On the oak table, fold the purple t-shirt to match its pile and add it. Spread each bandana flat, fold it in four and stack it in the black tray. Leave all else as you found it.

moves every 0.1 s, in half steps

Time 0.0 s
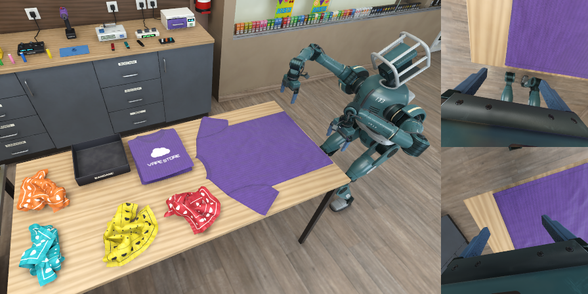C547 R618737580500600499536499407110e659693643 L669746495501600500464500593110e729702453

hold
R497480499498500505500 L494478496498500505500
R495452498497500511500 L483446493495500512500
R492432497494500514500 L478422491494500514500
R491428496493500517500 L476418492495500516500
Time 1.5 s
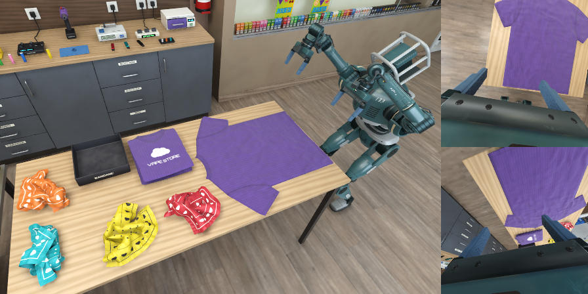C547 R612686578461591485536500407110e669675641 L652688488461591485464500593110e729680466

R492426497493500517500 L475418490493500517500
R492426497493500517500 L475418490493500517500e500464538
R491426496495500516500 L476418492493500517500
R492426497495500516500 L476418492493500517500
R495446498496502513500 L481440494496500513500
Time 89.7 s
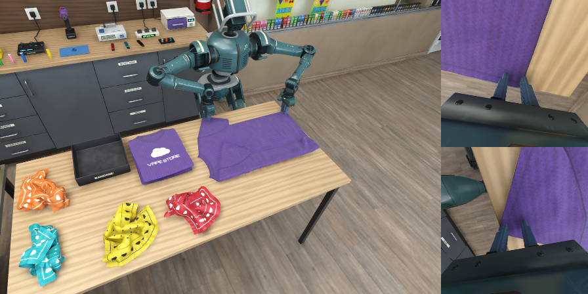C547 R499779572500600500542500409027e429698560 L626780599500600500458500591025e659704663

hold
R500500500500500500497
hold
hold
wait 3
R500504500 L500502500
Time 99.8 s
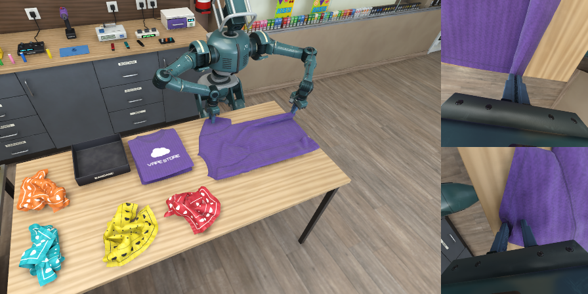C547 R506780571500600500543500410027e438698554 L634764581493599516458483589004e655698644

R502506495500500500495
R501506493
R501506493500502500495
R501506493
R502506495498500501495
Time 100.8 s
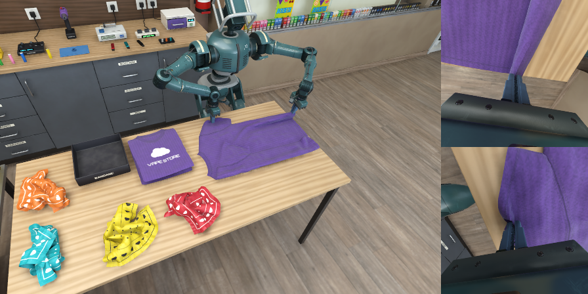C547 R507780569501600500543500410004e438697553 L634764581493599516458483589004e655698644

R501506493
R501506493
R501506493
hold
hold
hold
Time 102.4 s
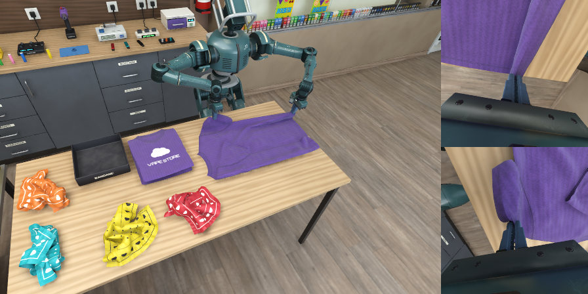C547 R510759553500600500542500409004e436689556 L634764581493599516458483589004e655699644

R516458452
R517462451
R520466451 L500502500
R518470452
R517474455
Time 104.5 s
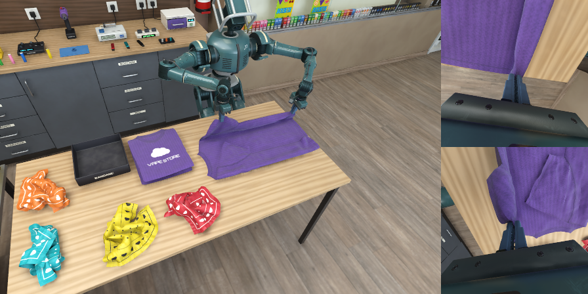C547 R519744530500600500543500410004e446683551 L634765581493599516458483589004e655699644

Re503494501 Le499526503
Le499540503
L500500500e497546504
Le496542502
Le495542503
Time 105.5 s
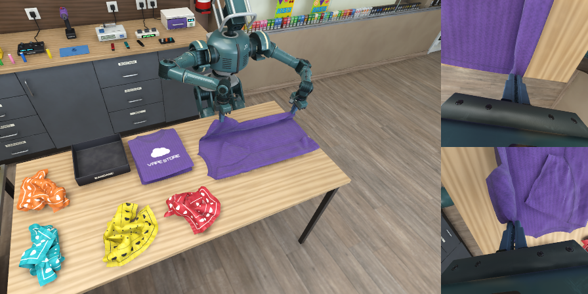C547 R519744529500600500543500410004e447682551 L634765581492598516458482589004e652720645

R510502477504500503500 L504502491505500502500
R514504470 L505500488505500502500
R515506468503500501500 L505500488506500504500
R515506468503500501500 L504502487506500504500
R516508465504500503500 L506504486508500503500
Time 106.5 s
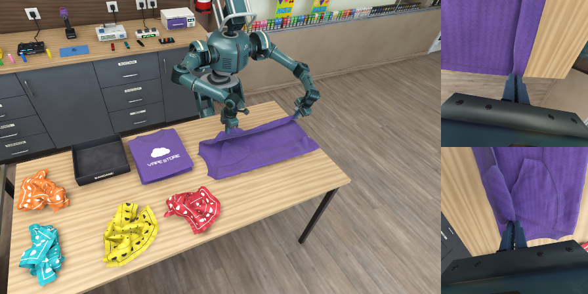C547 R528750511497600507542507410004e463685545 L637767573485594531460466585004e646720632

R516526465 L507510483508502503500
R516530465501500502500 L508510485508500503500
R516534465501500502500 L508512485509500504500
R515536468 L508514485509500504500
R514536470501500502500 L506514486509500504500
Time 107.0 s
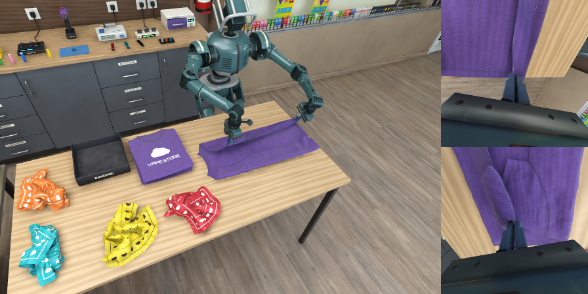C547 R532759502496600509542509410004e474691542 L639770569482590538462457582003e640719623

R513534473 L504514487508500503500
R511534474502500499500 L504514487508500503500
R510532475 L505514488508500503500
R510530477 L505514488506500504500
R511528481498500501500 L503512489505500502500
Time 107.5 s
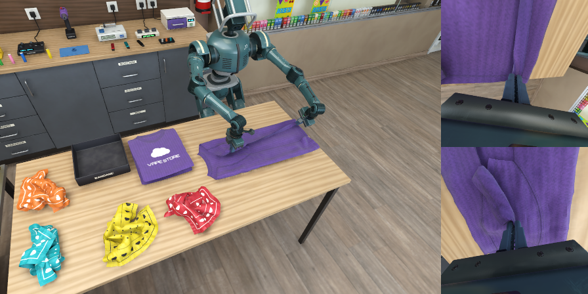C547 R536768495496599510542511410004e485698542 L641774566478587545463450579003e631717613

R510528484 L504512491505500502500
R507524483 L503514492505500502500
R504520487 L501510497e419480443
R504512494 Le446484465
R502504499 L503496501499500498500
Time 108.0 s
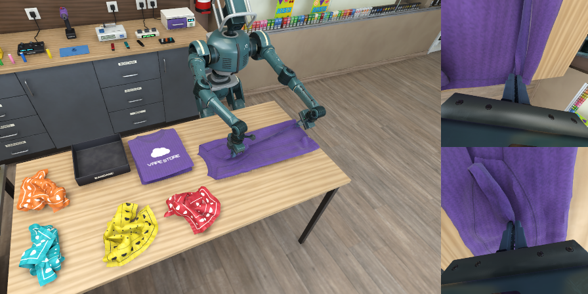C547 R537773492496599510542510410004e491702543 L641775565478585547464448577003e615713601

hold
hold
hold
hold
hold
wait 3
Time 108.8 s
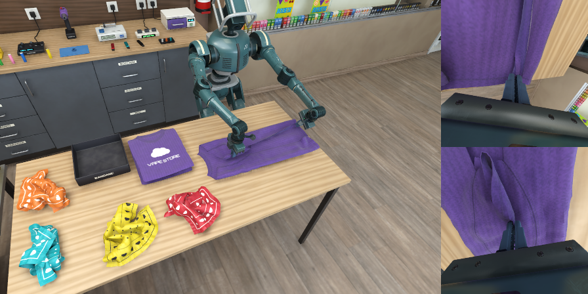C547 R537773492496599509542510410004e491702543 L641775565478585547464448577003e614713601

R502502495497500499500 L503502496e534508518
R505504488494500496500 L504502494497500499500e556516534
R508506485491500496500 L504502498495500498500e556518534
R509506482491500496500 L501498497492500497500e545512531
R507508483491500496500 L501498497494500496500
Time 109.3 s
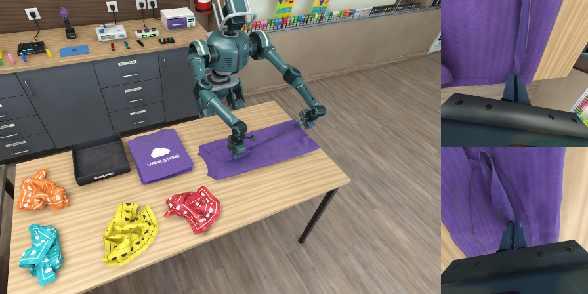C547 R539774489499600503542503409004e492703543 L642776564480588544463452579003e625716608

R506508486492500497526 L501502497496500497527
R503504492
L500498500498500501500
hold
hold
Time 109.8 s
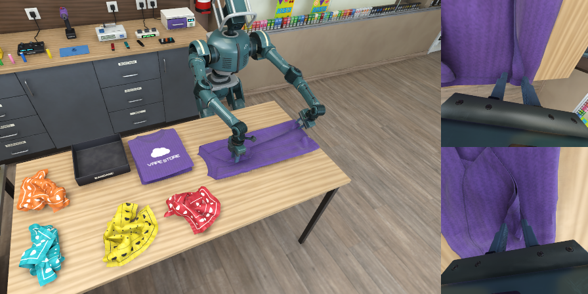C547 R539775487500600500542500409030e492703543 L642776563480588542463453580030e628716610

hold
R499496498
R502480495 L504490494494500496500
R505460493 L506476490485500492500
R504448495 L506466490479500490500e555494546
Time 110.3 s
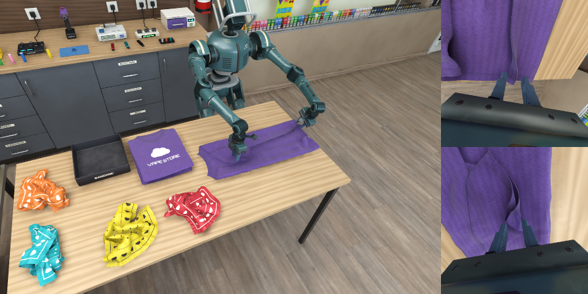C547 R540769486500600500542500409030e493701543 L642772562484592536461461583030e632716613

R502446499 L505462493479498490500e551490546
R497446504 L501456497483498493500e540488538
R494444510 L497452499486500494500
R491440518 L496450502487500496500
R489440526 L494446505488500495500e528470528
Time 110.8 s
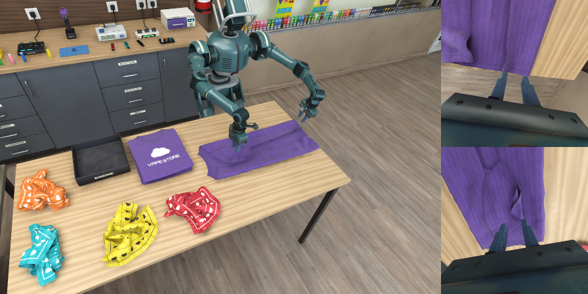C547 R539754489500600500542500409030e487693543 L642760562490597521459477588030e642713623

R484440535e449454501 L492442511488500495500e533460533
R482442543e445454506 L489442514488500495500e529460530
R477444552e439460509 L484442517488500495500e524466533
R474450558e436468511 L482442518488500495500e524466533
R471454562e436468515 L481442523488500495500e522462534
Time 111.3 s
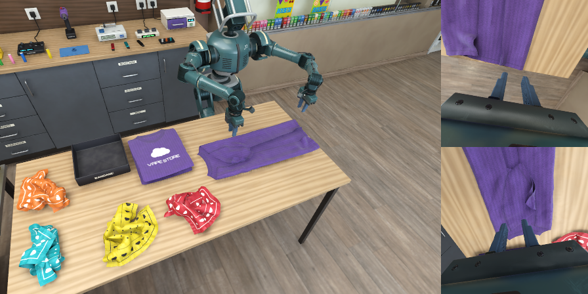C547 R533738502500600500542500409030e471681544 L638744566496599510458489590030e650703632

R471456567 L480444526489500497500e519466533
R469462570502500499500 L478446527491500496500e515474528
R469468570e464486509 L478450527491500496500e513468529
R471474567e449492519 L479456529492500497500e513468529
R474480558 L482462527495500498500
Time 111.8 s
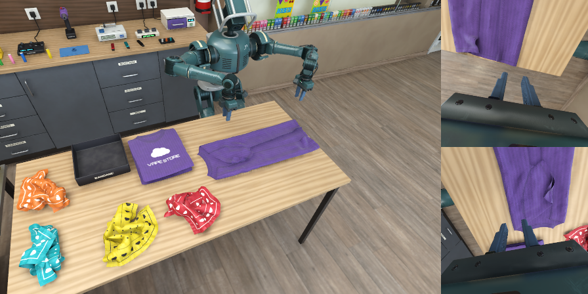C547 R524729521500600500542500409030e455676549 L632730574499600501457499590030e654694641

R484488535 L488476515496500497500
R495498512
hold
hold
hold
L500500500 B499502500
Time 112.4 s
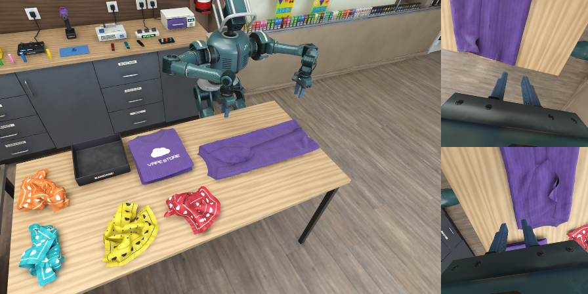C547 R523728524500600500542500409030e452676551 L631728575500600500457500590030e654693643

B497506500
B495510500
B493514499
B491519499
B489523499
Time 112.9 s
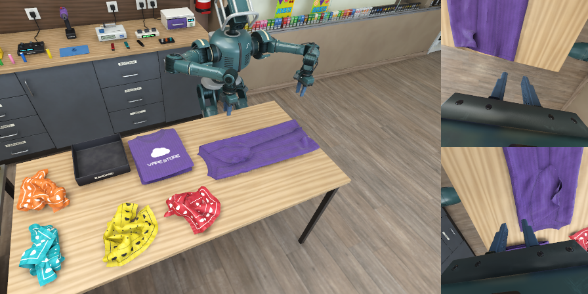C547 R527728529500600500542500409030e456676556 L635728580500600500458500591030e659693648

B487526499
B486528499
B485531499
B484533499
B483535498
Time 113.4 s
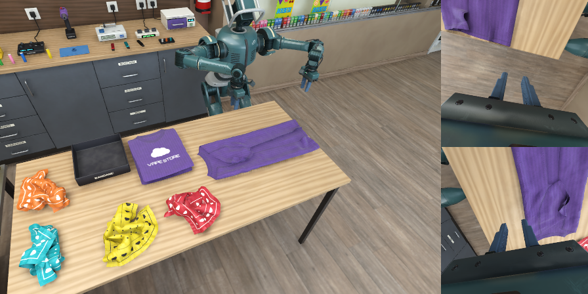C547 R537728543500600500542500409030e467676570 L646728594500600500458500591030e670693662

B482537498
B481538499
B481537499
B482537498
B482537498
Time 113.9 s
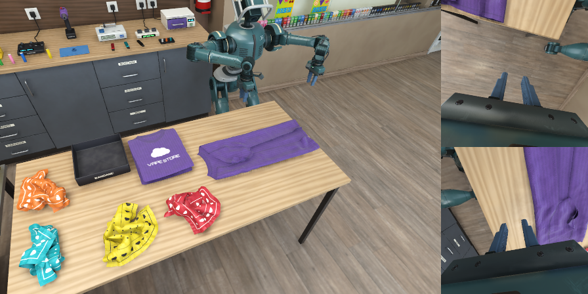C547 R550728561500600500541500409030e480676589 L660728611500600500458500591030e684693679

B483536499
B483534499
B484532499
B486529499
B487526499
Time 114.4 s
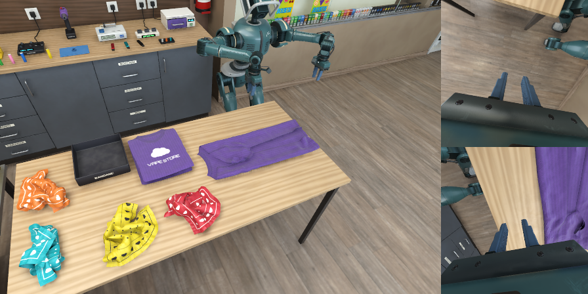C547 R563728577500600500541500409030e492676605 L672728627500600500459500591030e696693694

B488523499
B490520499
B493516499
B495512499
B496508500
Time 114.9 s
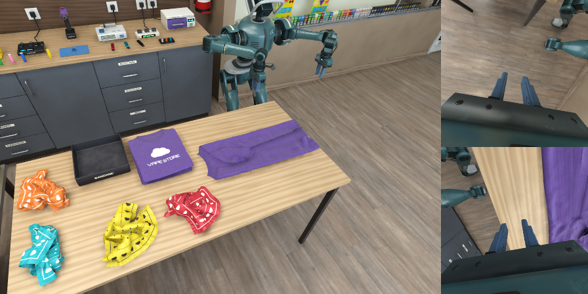C547 R569728586500600500541500409030e499676614 L679728635500600500459500591030e703693703

hold
B500501499
B501501498
B501503497
B501506495
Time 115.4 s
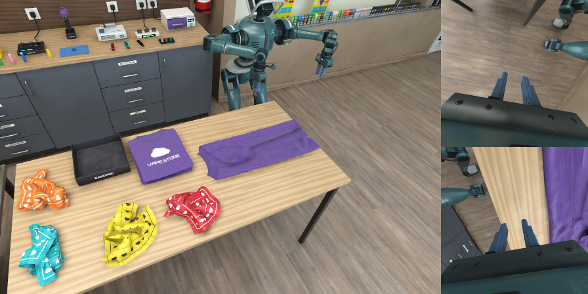C547 R570728587500600500540500408030e500676615 L680728635500600500460500591030e704693703

B501508493
B502509492
B503509491
B503511489
B503513487
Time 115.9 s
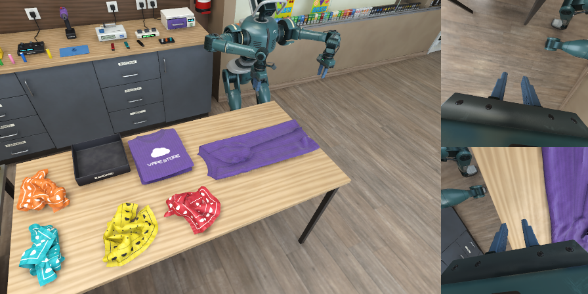C547 R570728588500600500537500407030e501676619 L682728633500600500463500593030e709693699

B504515486
B505516485
B505517483
B505518482
B505520480
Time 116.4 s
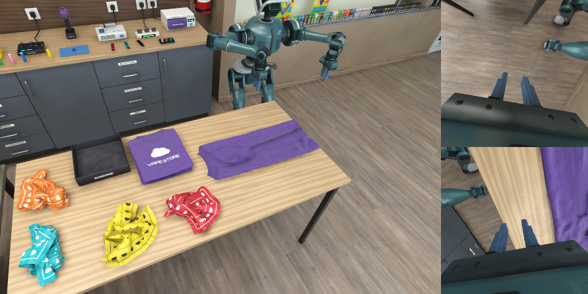C547 R572728590500600500531500405030e505676625 L685728628500600500468500595030e717693693

B506521479
B507523478
B507524477
B507525475
B507526474
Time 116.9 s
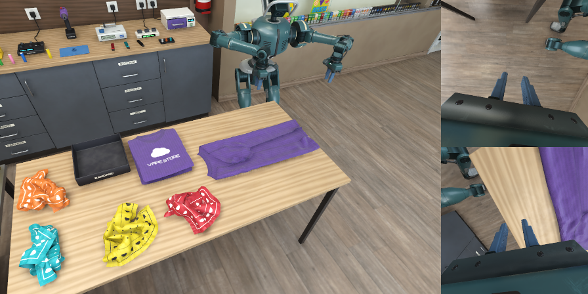C547 R574728593500600500523500403030e510676633 L690728620500600500477500597030e727693682

B508527473
B508529472
B509530471
B509531470
B509532468
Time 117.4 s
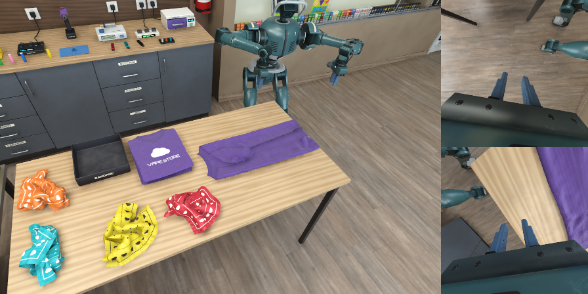C547 R576728595500600500512500401030e517676643 L695728610500600500487500599030e738693668

B509533467
B510533467
B510534467
B511535465
B511536464
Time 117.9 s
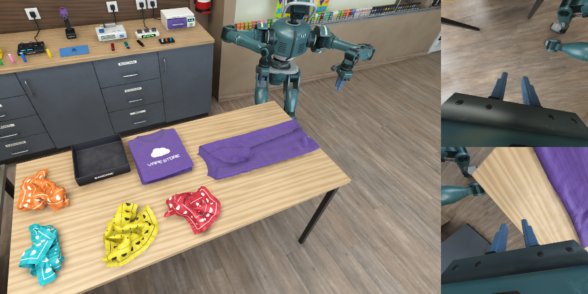C547 R580728599500600500499500400030e527676653 L699728598500600500500500600030e750693650

B511537464
B511537464
B511538463
B511539462
B511539461
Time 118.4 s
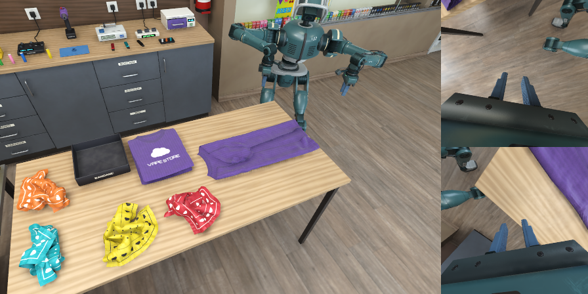C547 R584728602500600500485500401030e540676663 L703728584500600500515500599030e760693628

B512539461
B512539461
B512540461
B512540461
B512540460
